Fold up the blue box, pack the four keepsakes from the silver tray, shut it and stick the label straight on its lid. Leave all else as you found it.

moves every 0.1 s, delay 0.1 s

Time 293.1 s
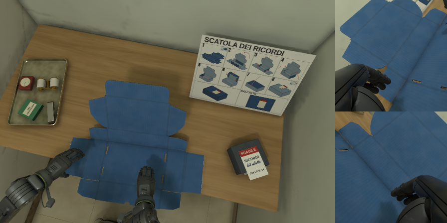C570 R472734261499599517493483598081t513489603i518588605m504590605r490590602l477587586e521711173 L405729277514597519443524421081t513510603i518410604m503410605r489410602l477413586e333725208

hold
hold
hold
hold
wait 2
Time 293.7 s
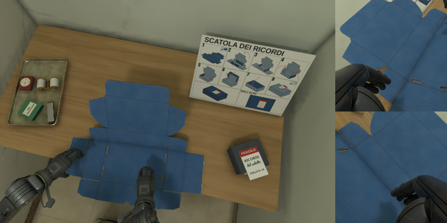C570 R472733261499599517493483598081t513489603i518588605m504590605r490590602l477587586e521711173 L405729277515597520443524422081t513510603i518410604m503410605r489410602l477413586e333725208

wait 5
R498504511498500500500t500503501i500497501m500496500r500496500l500497502 L509502489503500498500t500491502i500507502m500503500r500504500l500503502
R497509523497500500500t500508501i500491500m500490500r500490500l500493504 L518505479505501496500t500486502i500513502m500509500r500509500l500507504
R496513532496500500500t500511501i500488500m500487500r500487500l500490505 L525508471507501494500t500484501i500515501m500512500r500512500l500510505
R496514534495500499500t500512500i500490499m500488500r500487500l500490504 L527508470508502494500t500488500i500511500m500512500r500511500l500510504
R496514534495500499500t500511500i500490500m500488500r500487500l500489502 L527509470508502494500t500491500i500509500m500512500r500512500l500510502
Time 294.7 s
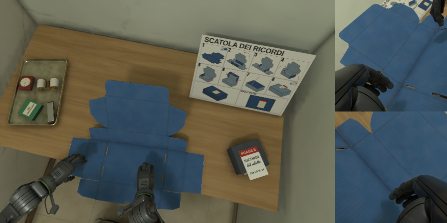C570 R471736267499599514493486599070t513497605i518578606m504581605r490581602l476580590e518712179 L410730272518595524444530423065t513498605i518423606m503418605r489418602l477419590e335728203

R496513534496499499500t500512500i500487500m500488500r500487500l500488500 L527508470508502494500t500495500i500503500m500510500r500510500l500504501
R496514534496499500500t500513500i500487500m500488500r500488500l500490499 L527509469508502493500i500503500m500505500r500505500l500504500
R496513532496500500500t500512500i500490500m500489500r500493500l500496499 L527509469508501493500t500496500i500500499m500499500r500503500
R497509522t500509500i500495500m500495500r500495500l500496500 L527509469508501494500t501487498i500505499m500501499
